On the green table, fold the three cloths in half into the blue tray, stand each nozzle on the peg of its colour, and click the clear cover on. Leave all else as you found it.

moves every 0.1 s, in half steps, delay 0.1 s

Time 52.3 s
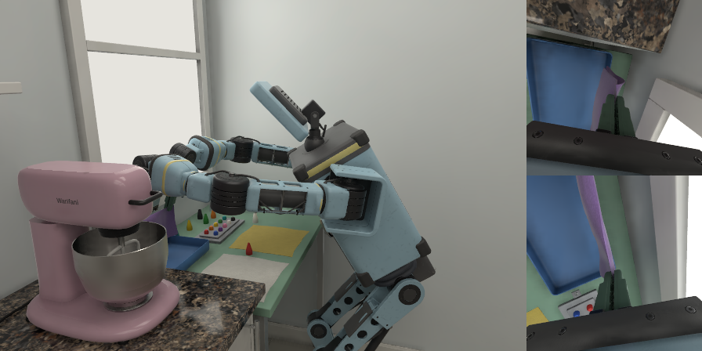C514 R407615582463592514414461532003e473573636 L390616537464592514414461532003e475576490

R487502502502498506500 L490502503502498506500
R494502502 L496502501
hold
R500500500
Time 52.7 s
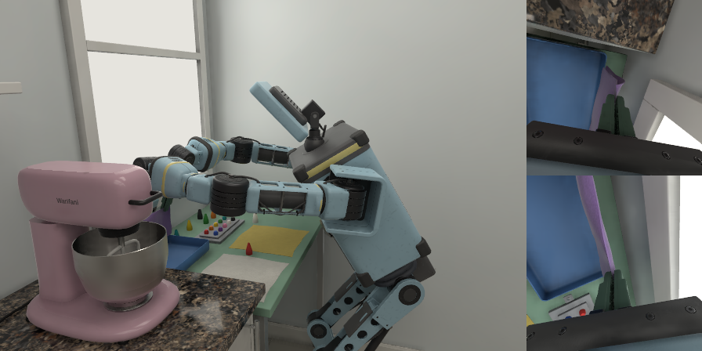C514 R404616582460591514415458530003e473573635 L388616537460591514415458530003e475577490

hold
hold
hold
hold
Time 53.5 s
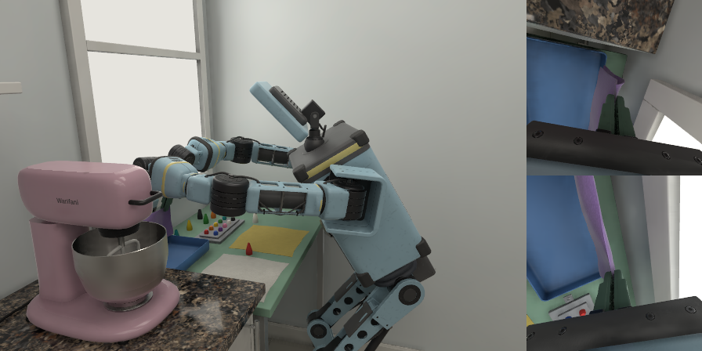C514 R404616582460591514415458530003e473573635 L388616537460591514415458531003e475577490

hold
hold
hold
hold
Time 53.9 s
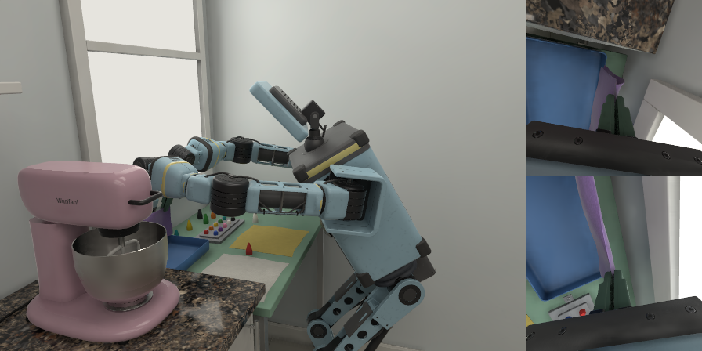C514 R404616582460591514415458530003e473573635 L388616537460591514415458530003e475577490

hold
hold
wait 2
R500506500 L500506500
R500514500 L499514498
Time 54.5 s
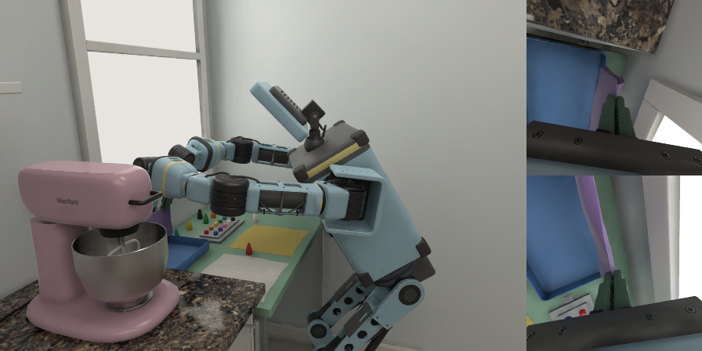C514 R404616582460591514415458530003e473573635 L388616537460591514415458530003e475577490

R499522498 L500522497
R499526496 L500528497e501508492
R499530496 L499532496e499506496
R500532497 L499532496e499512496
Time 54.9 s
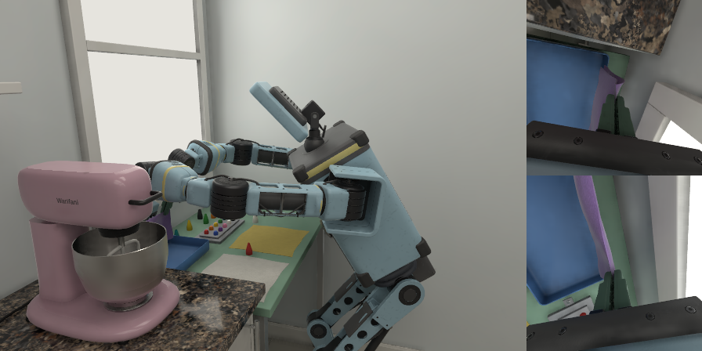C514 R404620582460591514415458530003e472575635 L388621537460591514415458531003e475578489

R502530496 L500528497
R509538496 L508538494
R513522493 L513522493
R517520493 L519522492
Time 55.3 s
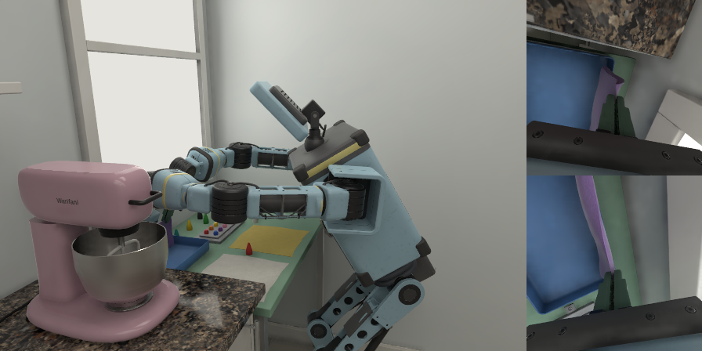C514 R404627581460591514415458530003e472579635 L388628536460591514415458530003e475581487

R521520492 L521520492
R521520492 L521522492
R520520493 L520520493502500499500
R520522493 L520520493
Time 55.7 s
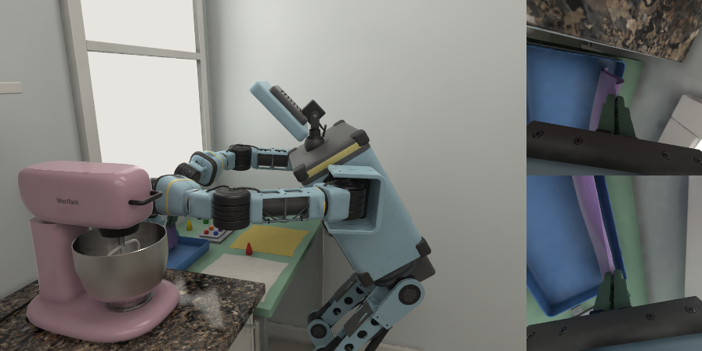C514 R409632579460590514415457530003e472581636 L393632534460591514415458531003e476584482

R521520492 L521520495
R520520493 L521520492
R520520493 L521520492
R521522495 L520522493
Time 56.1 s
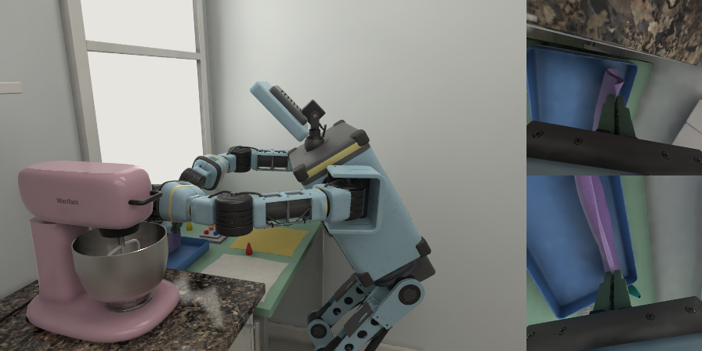C514 R413636578460591514415458530003e471583637 L397636533460591514415458530003e478586477

R521520495 L520522493
R520520493 L519520492
R519518492e499502498 L520520493e507500485
R519518492 L518520494
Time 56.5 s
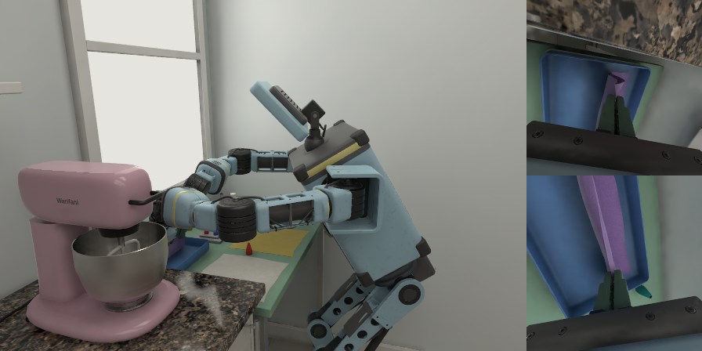C514 R418641576460591515415458530003e471585638 L402641531460591514415458530003e480588472

R518518494 L518518494
R517518496 L515518494
R515518494 L515518494
R517520493 L517518496
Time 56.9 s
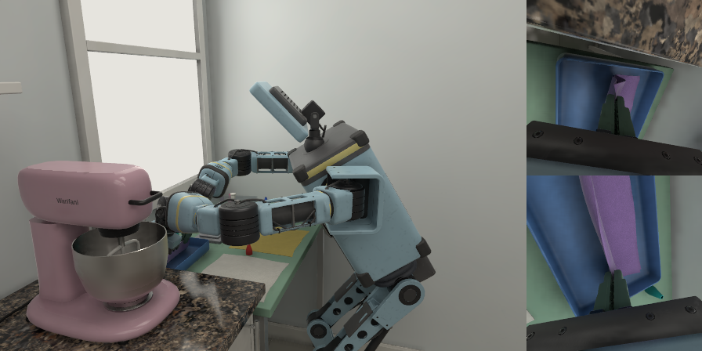C514 R422645575460591515415457530003e471586638 L405645530460591514415458530003e482588469

R518520494 L517520493
R517518496 L517520493
R515518494 L515518494
R515518494 L517516496
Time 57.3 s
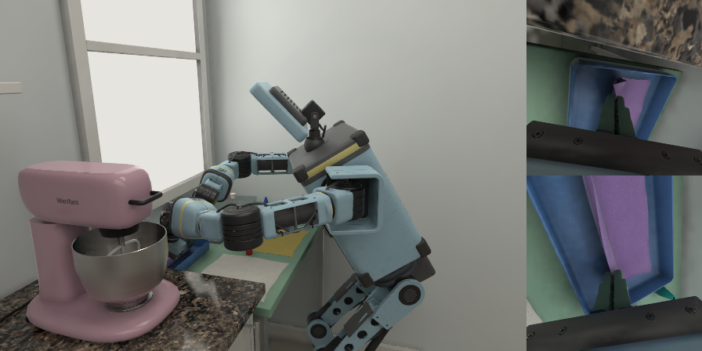C514 R425649574460591515415458530003e471588638 L409650528460591514415458530003e484590466

R512514496 L514514495
R508510497 L508512497
R504506499 L503506498
R502502499
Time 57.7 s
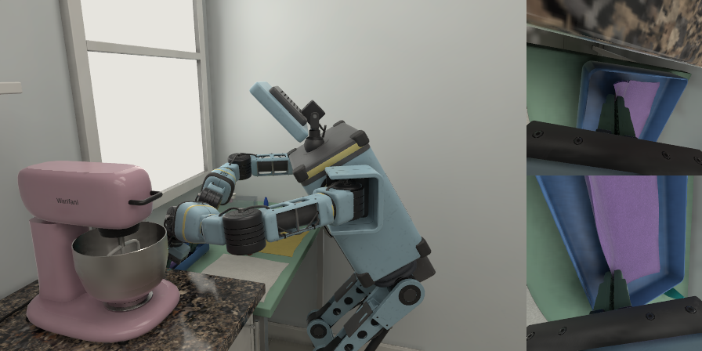C514 R428652573460591515415458530003e471590637 L412653527460591514415458530003e485592464

hold
hold
R503498500500500500514 L503500500500500500514
R504498499 L504498499
R504498499 L503498498
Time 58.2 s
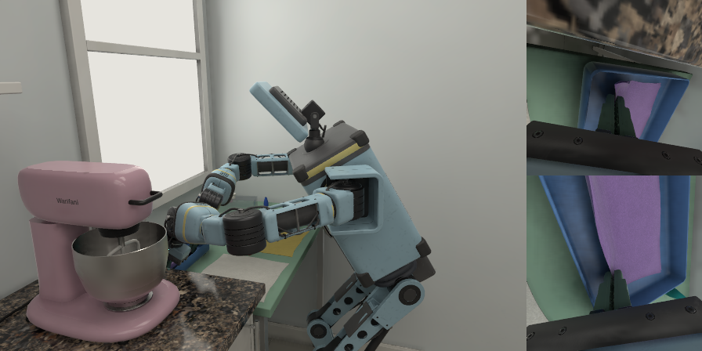C514 R428652572460591515415458530004e471590637 L412653527460591514415458530010e485592464

R503498498 L503498498
hold
R502500499 L502498499
R503498500
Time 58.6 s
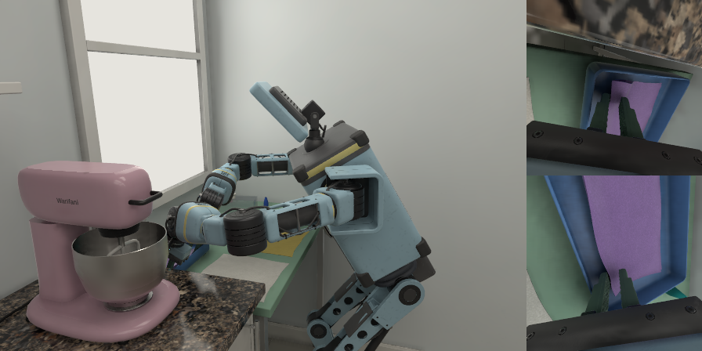C514 R429652572460591515415458530017e471590637 L413653527460591514415458530017e486592463

L500498500
R502496499 L503496500
R503492498 L504492499
R508484497 L508486497
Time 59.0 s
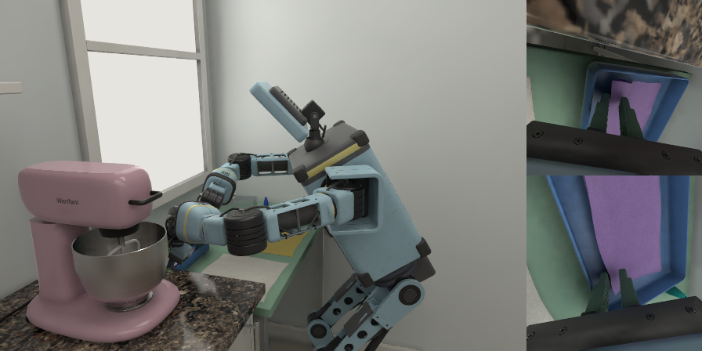C514 R429652572460591515415458530017e471590637 L413652527460591514415458530017e486592463

R510480497 L509480496
R510478497e501482502 L510476497e504482492
R509476496e501478502 L510476497
R509474496 L510474497
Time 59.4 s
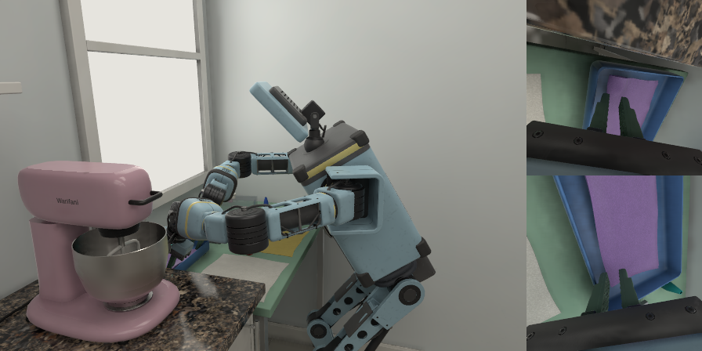C514 R431648571460591515415458530017e471587637 L415648526460591514415458530017e487589461

R510472497 L511472495
R512466496 L511466495
R512462496 L512464496
R512466496 L512466496
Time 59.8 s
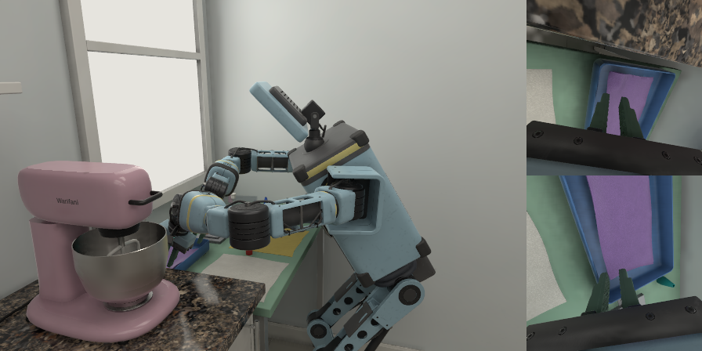C514 R434641571460591515415458530017e471583637 L418641525460591514415457530017e489586459

R509472496 L511472495
R508480497 L508480497
R505486497 L504486499
hold
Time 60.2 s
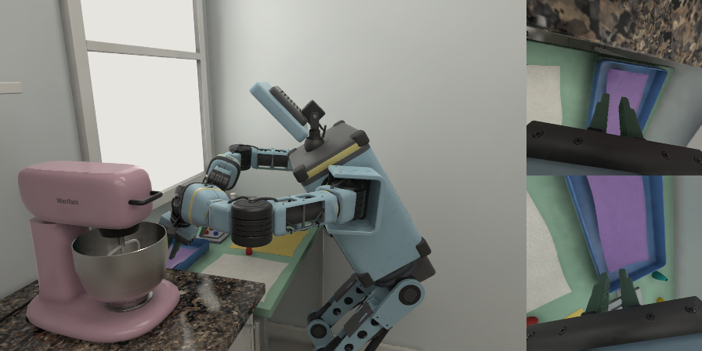C514 R436635570460591515415458530017e472580637 L420635524460591514415458530017e490584457

R500498500 L500498500
hold
hold
R509500499499500498503 L508500497499500498503
R518502494497500495508 L518500494498500494508
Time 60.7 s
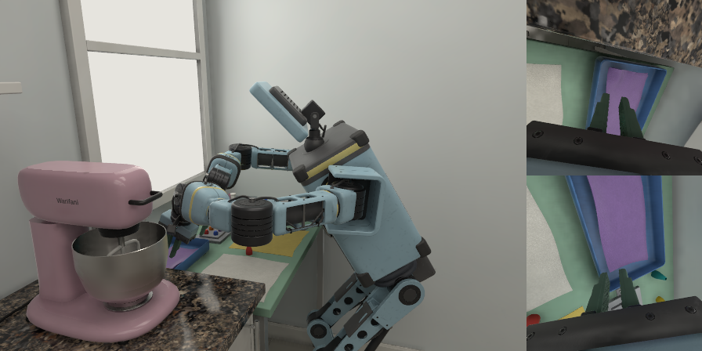C514 R436634570460591515415458530017e472580637 L420634524460591514415458530017e490583457

R530502491497500492500 L533502491497500492500
R543504489496500488508 L545504487495500489508e514486485
R559504483496500483500 L559504483494500485500
R569504480494500482509e499506496 L569504480493500480509
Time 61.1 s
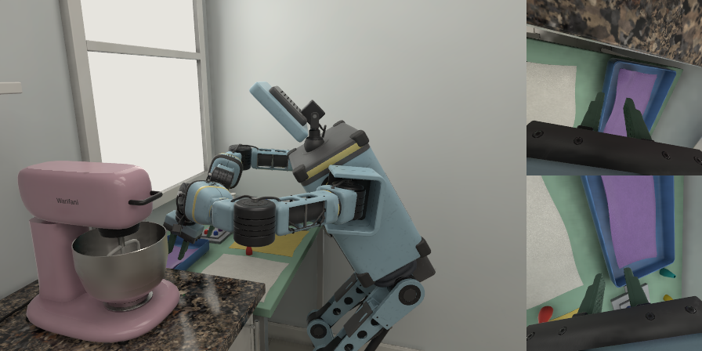C514 R443634568466593512412464531033e472581637 L427635523465593512412463531033e492582455

R577508477493500480500e500504493 L578508479492500479500
R581510476492500479507 L581512476492500479507
R583514475492500479500 L581516476492500479500
R583522478492500479503 L581522476492500479503
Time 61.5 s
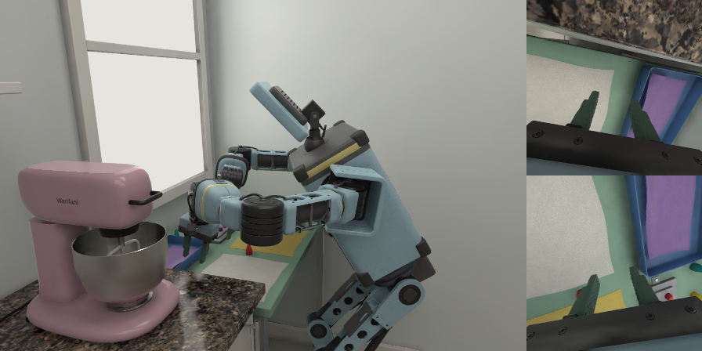C514 R459636563480598507408478533049e471582636 L443636518479598507408478533049e497581450

R574522479493500480500 L575524478493500480500
R566524482496500483500 L569524483494500482500
R556522485495500486500 L556522485495500486500
R545518487497500490503 L545518487497500490503e513498491
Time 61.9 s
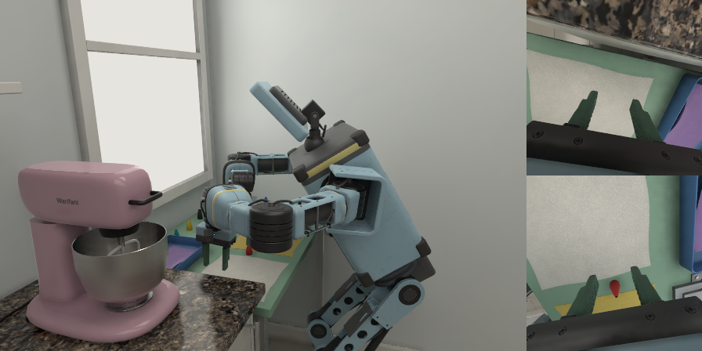C514 R476641558494600502406493534052e471589633 L460641513493600502406493534052e501583446

R530512491497500492500e500508493 L531512492499500491500e511498495
R521506495 L518506494498500494500
R509502499499500498500 L510504497
hold
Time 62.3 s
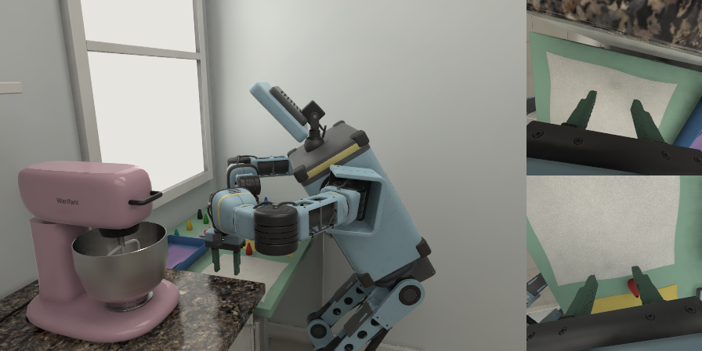C514 R483643556499600500406499534055e471591632 L467644511500600500406500534055e504583444

hold
hold
R500510500 L499510498
R501522502 L498520497
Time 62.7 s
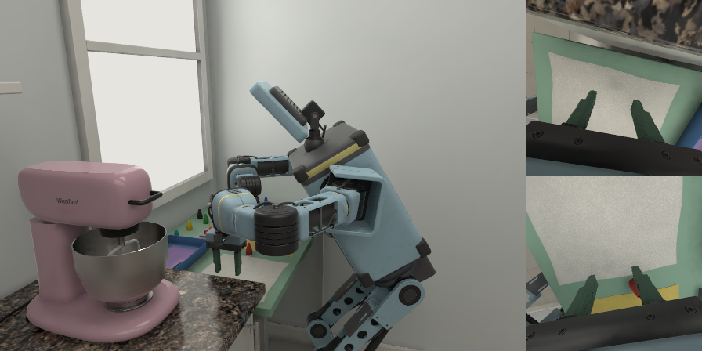C514 R484644556500600500406500534055e471592632 L468644511500600500406500534055e504583444

R503534500 L496532498
R503540500500502500500 L495538496500502500500
R501536502 L498536497
R501528502 L498526497
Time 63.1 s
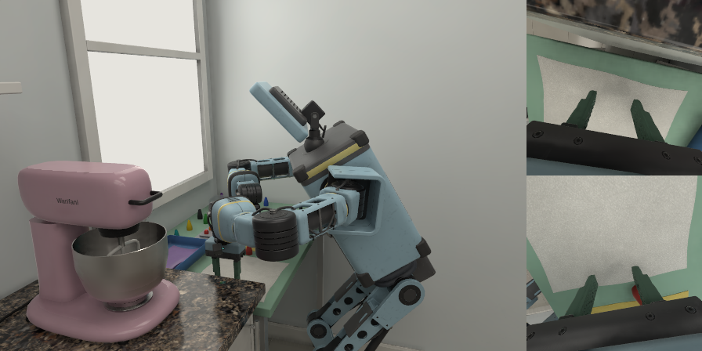C514 R484650556500600500406500534055e471596632 L467651511501600500406500534055e503586444

R501520502 L499520498
R500516500 L500516500
R500514500 L500514500
R500514500 L500512500
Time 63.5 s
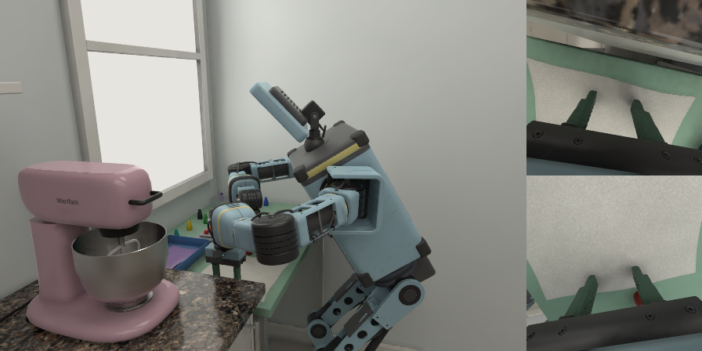C514 R484656556500600500406500534055e472599632 L467656510501600500406500534055e503588444

R500508500 L500508500
hold
hold
R500504500500500500490 L500504500500500500490
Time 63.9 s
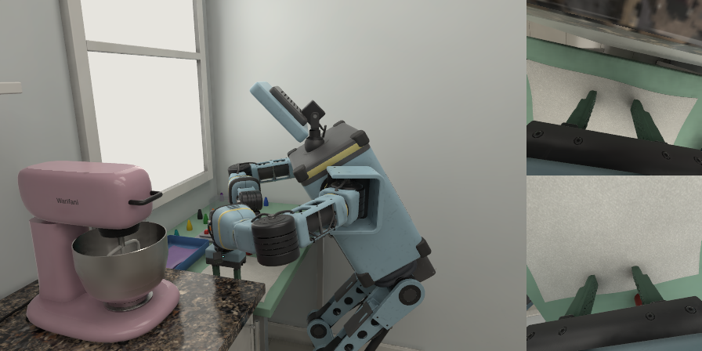C514 R484657556500600500406500534055e472599632 L467657510500600500406500534055e503589444

R500504500500500500490 L500504500500500500490
R500504500500500500490 L500504500
R498504501500500500503 L500504500502500499503
R498504501500500500495 L500504500502500499494
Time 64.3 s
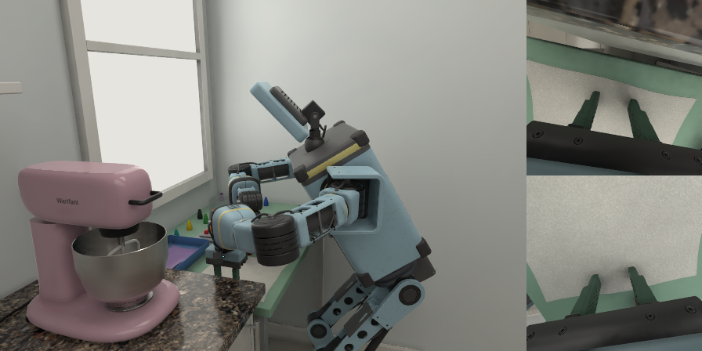C514 R484657556500600500406500534044e472600632 L467657510500600500406500534045e503589444

L500504500500500500490
hold
L500504500500500500503
hold
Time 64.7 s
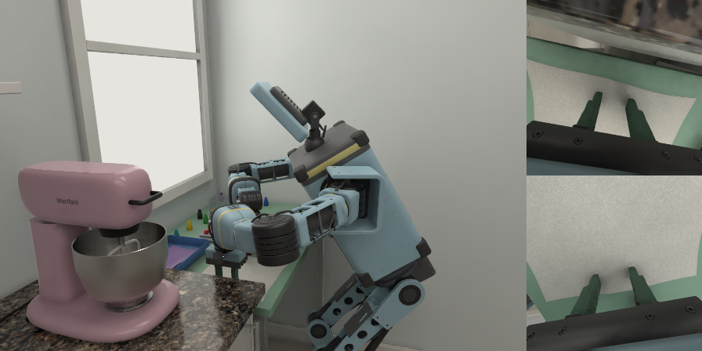C514 R484657556500600500406500534044e472600632 L467657510500600500406500534038e503589444

hold
R500504500500500500490 L500504500500500500490
R500504500500500500490 L500504500500500500490
R500504500500500500503
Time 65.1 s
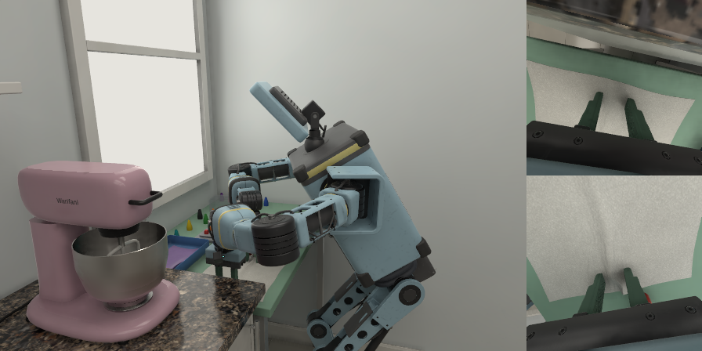C514 R484657556500600500406500534031e472600632 L467657510499600500406500535031e503589444

L500504500502500499503
R500504500500500500490 L500504500502500499493
R500504500500500500490 L500504500500500500490
L502504499500500500490
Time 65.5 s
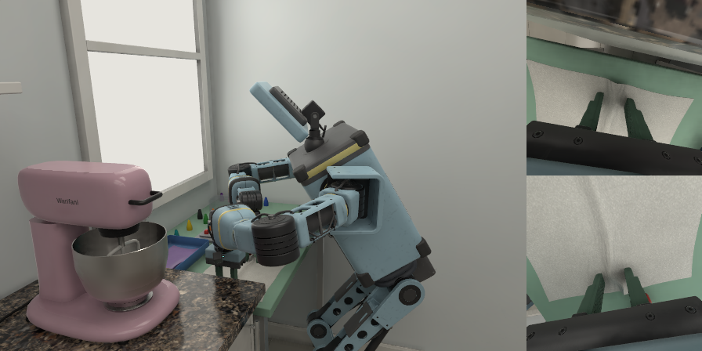C514 R484657556500600500406500534025e472600632 L467657510500600500406500535034e503589444

R498504501500500500503 L502504499500500500490
hold
hold
R500504500500500500490 L499504498500500500493
R500504500500500500490
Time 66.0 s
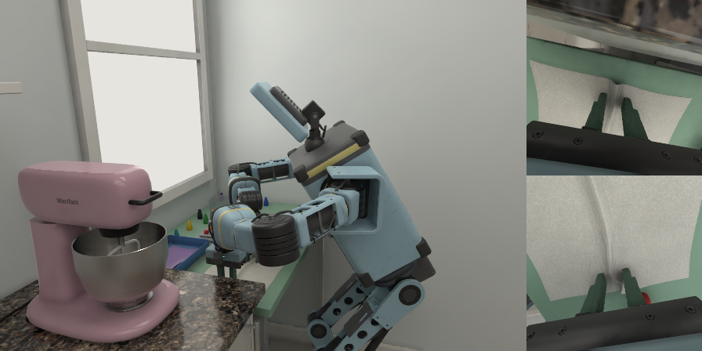C514 R484657556500600500406500534026e472600632 L467657510499600500406499535024e503589444

L498504501502500499490
R497504500502500499503
L500504500500500500509
hold
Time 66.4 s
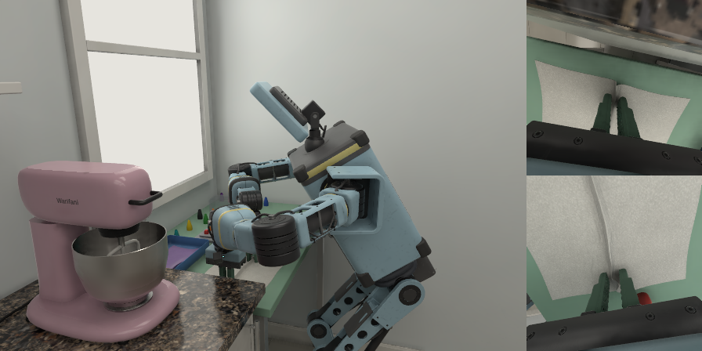C514 R484657556500600500406500534018e472600632 L467657510500600500406500535011e503589444

hold
hold
R500504500498500501490 L500504500499500498490
R500504500498500501490 L500504500499500498490
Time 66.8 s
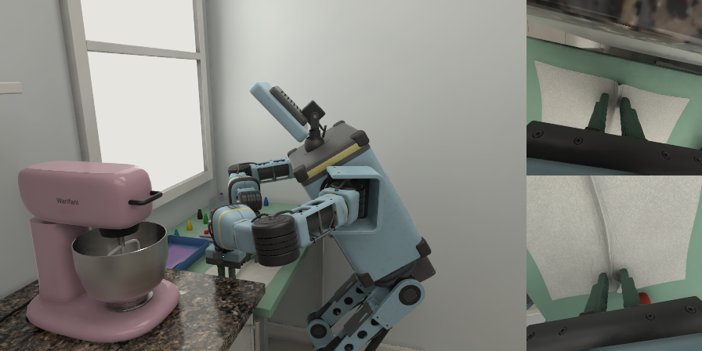C514 R484657556500600500406500534020e472600632 L467657510499600500406499535019e503589444

R498504501500500500490
R498504501500502500503 L502504499502500499503
hold
R500504500500500500500
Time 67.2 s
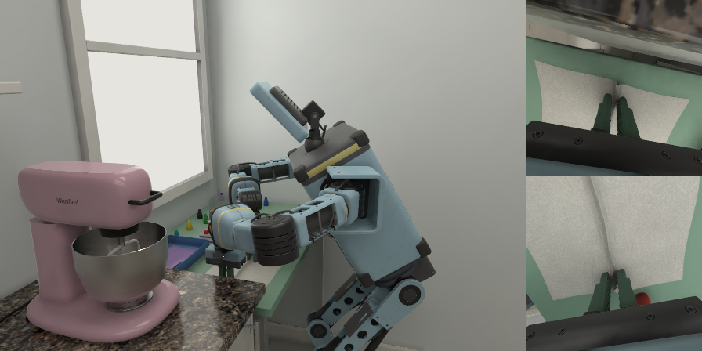C514 R484657556500600500406500535013e472600632 L467657510500600500406500535012e503589444

R500504500500500500494 L500504500500500500494
R500504500500500500494 L500504500500500500494
R500504500500500500495
L500504500500500500495
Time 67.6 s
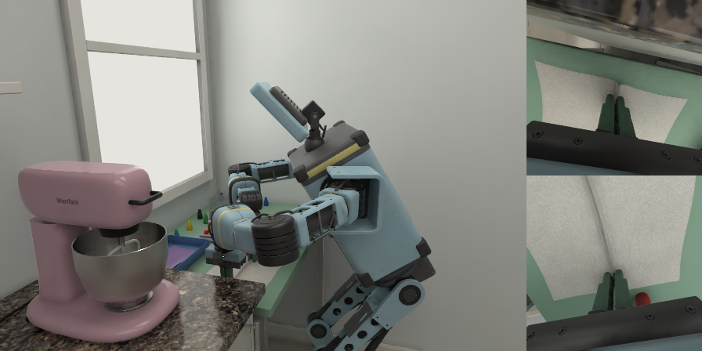C514 R484657556500600500406500535005e472600632 L467657510500600500406500535003e503589444

hold
hold
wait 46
R497498500 L499498498
R499490498 L499490496
